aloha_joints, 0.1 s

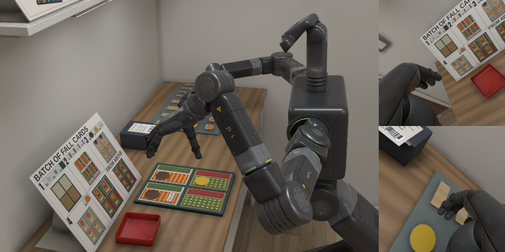R joints 82 70 -81 102 62 -57 39, 540 -369 877, 1 0 -100, 100 0 1, 62, tips 15 9 124, 24 85 125, 7 85 125, -10 40 66, -21 39 59. L joints 120 84 -63 110 94 -104 26, 360 422 1168, 0 0 -100, -100 0 0, 96, tips 15 12 123, 21 -106 124, 4 -106 125, -13 -107 122, -28 -104 102. Torso joints 235. Base. Camera 69 1291 1725, 25 -85 -47, -96 -26 -3
[2.090, 1.464, -1.104, 1.915, 1.634, -1.811, 0.454, 1.00, 0.015, 0.012, 0.123, 0.021, -0.106, 0.124, 0.004, -0.106, 0.125, -0.013, -0.107, 0.122, -0.028, -0.104, 0.102, 1.434, 1.222, -1.407, 1.776, 1.090, -0.990, 0.674, 0.64, 0.015, 0.009, 0.124, 0.024, 0.085, 0.125, 0.007, 0.085, 0.125, -0.010, 0.040, 0.066, -0.021, 0.039, 0.059, 0.235, 0.000, 0.000, 0.000]

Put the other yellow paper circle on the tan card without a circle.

[2.090, 1.464, -1.103, 1.915, 1.634, -1.811, 0.454, 1.00, 0.015, 0.012, 0.123, 0.021, -0.106, 0.124, 0.004, -0.106, 0.125, -0.013, -0.107, 0.122, -0.028, -0.104, 0.102, 1.405, 1.217, -1.416, 1.768, 1.063, -0.959, 0.689, 0.65, 0.015, 0.008, 0.124, 0.024, 0.085, 0.125, 0.006, 0.086, 0.125, -0.009, 0.040, 0.065, -0.021, 0.040, 0.058, 0.235, 0.000, 0.000, 0.000]
